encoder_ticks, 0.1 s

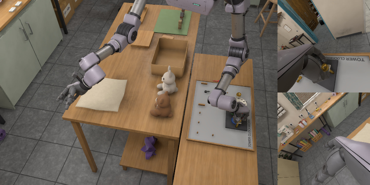R joints 48 -1 53 140 68 -34, 774 -276 354, 87 -8 -49, -31 -86 -40, 96, tips 15 -12 123, 26 105 124, 5 106 125, -16 106 122, -40 102 103. L joints -8 12 85 -8 -111 148, 229 436 92, -3 2 -100, 87 -50 -4, 29, tips 15 -25 124, 22 -70 125, 5 -69 125, -11 -40 66, -27 -38 59. Torso joints 675. Base. Camera 1211 526 1305, -53 -41 -74, -56 83 -6
2595,2033,2651,3637,2827,1659,96,15,-12,123,26,105,124,5,106,125,-16,106,122,-40,102,103,1952,2190,3019,1961,790,3730,29,15,-25,124,22,-70,125,5,-69,125,-11,-40,66,-27,-38,59,675,0,0,2048

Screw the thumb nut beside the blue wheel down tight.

2595,2033,2651,3637,2827,1659,96,15,-12,123,26,105,124,5,106,125,-16,106,122,-40,102,103,1952,2190,3018,1963,790,3726,27,15,-26,124,22,-68,125,5,-68,125,-11,-40,66,-27,-38,59,675,0,0,2048
